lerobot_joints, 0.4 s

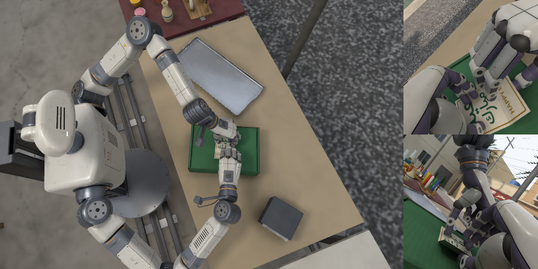R joints 56 54 -47 103 130 -43 -53, 545 -105 113, 19 68 -71, 19 68 71, 24, tips 14 26 124, 21 64 125, 4 64 125, -12 64 122, -27 65 110. L joints 122 17 -113 98 86 -52 74, 561 -51 99, -3 -13 -99, -96 27 -1, 34, tips 15 -22 124, 24 -71 125, 6 -71 125, -10 -40 66, -21 -39 59. Torso joints 510. Base. Camera 452 -320 1029, 2 32 -95, 98 -20 -4
{"right_j1.pos": 56.2, "right_j2.pos": 54.0, "right_j3.pos": -46.9, "right_j4.pos": 103.0, "right_j5.pos": 130.2, "right_j6.pos": -43.4, "right_j7.pos": -53.5, "right_grip.pos": 25, "right_thumb_x.pos": 14.2, "right_thumb_y.pos": 25.6, "right_thumb_z.pos": 124.2, "right_index_x.pos": 20.7, "right_index_y.pos": 64.4, "right_index_z.pos": 125.4, "right_middle_x.pos": 4.1, "right_middle_y.pos": 63.8, "right_middle_z.pos": 125.2, "right_ring_x.pos": -12.3, "right_ring_y.pos": 64.3, "right_ring_z.pos": 121.6, "right_little_x.pos": -27.0, "right_little_y.pos": 65.2, "right_little_z.pos": 109.6, "left_j1.pos": 122.5, "left_j2.pos": 16.9, "left_j3.pos": -112.9, "left_j4.pos": 98.4, "left_j5.pos": 85.8, "left_j6.pos": -51.7, "left_j7.pos": 73.8, "left_grip.pos": 35, "left_thumb_x.pos": 14.8, "left_thumb_y.pos": -22.0, "left_thumb_z.pos": 124.4, "left_index_x.pos": 24.1, "left_index_y.pos": -71.2, "left_index_z.pos": 125.3, "left_middle_x.pos": 6.2, "left_middle_y.pos": -70.6, "left_middle_z.pos": 124.7, "left_ring_x.pos": -10.0, "left_ring_y.pos": -40.0, "left_ring_z.pos": 66.0, "left_little_x.pos": -21.1, "left_little_y.pos": -39.1, "left_little_z.pos": 59.5, "t1.pos": 510.0, "forward.pos": 0.0, "left.pos": 0.0, "turn_left.pos": 0.0}

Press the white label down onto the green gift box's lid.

{"right_j1.pos": 55.9, "right_j2.pos": 54.3, "right_j3.pos": -46.5, "right_j4.pos": 103.1, "right_j5.pos": 130.6, "right_j6.pos": -43.7, "right_j7.pos": -53.8, "right_grip.pos": 26, "right_thumb_x.pos": 17.4, "right_thumb_y.pos": 25.0, "right_thumb_z.pos": 125.0, "right_index_x.pos": 20.7, "right_index_y.pos": 64.8, "right_index_z.pos": 125.3, "right_middle_x.pos": 4.0, "right_middle_y.pos": 64.1, "right_middle_z.pos": 125.3, "right_ring_x.pos": -12.3, "right_ring_y.pos": 65.2, "right_ring_z.pos": 121.6, "right_little_x.pos": -27.0, "right_little_y.pos": 66.9, "right_little_z.pos": 109.6, "left_j1.pos": 122.3, "left_j2.pos": 16.8, "left_j3.pos": -112.9, "left_j4.pos": 98.3, "left_j5.pos": 86.0, "left_j6.pos": -51.6, "left_j7.pos": 73.7, "left_grip.pos": 37, "left_thumb_x.pos": 15.5, "left_thumb_y.pos": -22.5, "left_thumb_z.pos": 123.8, "left_index_x.pos": 23.7, "left_index_y.pos": -71.7, "left_index_z.pos": 125.3, "left_middle_x.pos": 6.3, "left_middle_y.pos": -74.7, "left_middle_z.pos": 127.0, "left_ring_x.pos": -9.4, "left_ring_y.pos": -40.0, "left_ring_z.pos": 65.9, "left_little_x.pos": -20.8, "left_little_y.pos": -39.2, "left_little_z.pos": 59.5, "t1.pos": 509.8, "forward.pos": 0.0, "left.pos": 0.1, "turn_left.pos": 0.0}
